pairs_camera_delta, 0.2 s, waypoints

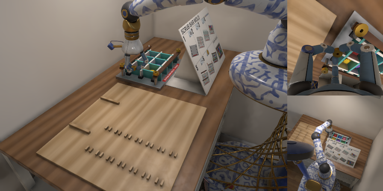R -47 -115 926, 1 81 58, 45 -52 72, 19, tips 0 -11 132, 18 9 132, -18 11 132. Base. Camera 522, -2 -81 -59

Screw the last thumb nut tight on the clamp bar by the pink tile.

position x=+7 y=-27 z=+10 rotation rx=+0.0 ry=-2.8 rz=-2.1 grip=-15 thumb thumb_x=+0 thumb_y=+5 thumb_z=-3 index index_x=-8 index_y=-4 index_z=-5 middle middle_x=+9 middle_y=-4 middle_z=-5 | base forward=+0 left=+0 turn_left=+0.0
